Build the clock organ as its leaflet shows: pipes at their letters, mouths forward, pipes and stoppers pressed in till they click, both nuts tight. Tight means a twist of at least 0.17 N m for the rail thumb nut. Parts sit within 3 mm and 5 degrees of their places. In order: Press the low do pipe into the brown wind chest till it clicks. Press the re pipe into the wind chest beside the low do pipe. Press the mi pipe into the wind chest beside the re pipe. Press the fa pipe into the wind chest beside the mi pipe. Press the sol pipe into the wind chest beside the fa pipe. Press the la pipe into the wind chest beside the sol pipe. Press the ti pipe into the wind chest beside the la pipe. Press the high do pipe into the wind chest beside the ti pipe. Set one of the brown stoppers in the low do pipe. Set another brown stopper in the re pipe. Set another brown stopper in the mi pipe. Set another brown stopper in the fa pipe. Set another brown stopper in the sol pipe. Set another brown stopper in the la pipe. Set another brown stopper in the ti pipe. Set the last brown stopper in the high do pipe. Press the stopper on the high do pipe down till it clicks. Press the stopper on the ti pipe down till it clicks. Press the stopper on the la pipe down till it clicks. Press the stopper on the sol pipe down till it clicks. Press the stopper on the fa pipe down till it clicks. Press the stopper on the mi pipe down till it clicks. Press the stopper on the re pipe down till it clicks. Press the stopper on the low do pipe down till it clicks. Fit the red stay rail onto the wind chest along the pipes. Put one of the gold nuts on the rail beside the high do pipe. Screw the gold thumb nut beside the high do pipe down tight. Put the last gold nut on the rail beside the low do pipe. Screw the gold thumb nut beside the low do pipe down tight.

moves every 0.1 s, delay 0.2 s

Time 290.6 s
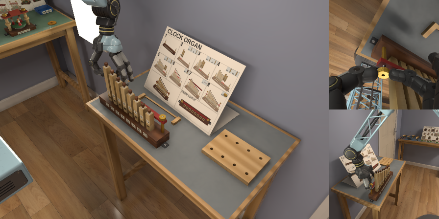C543 R442663481493595471596499473018t500477658i530595676m500518659r470594676e405516430

R497497501500455501500t500502499i500509495r500509495
R496499501500444500500e492489492
R496500500500442500500
R497500498500442500500t500503498i500501500m500496498
R498499498500445500500i500498501m500495498r500497502
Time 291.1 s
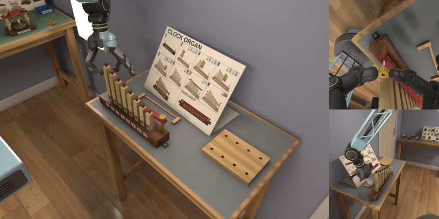C543 R442661481511595472594499535018t500477659i530607670m500519660r470608670e402511426

R498499499500465500500i500495502r500495503
R500500499500487500500t500503498i500495502m500494497r500494504
Ri500493504r500494503
R500500500i500494503m500495498r500495502
Rt500502499i500498501m500496499r500499500
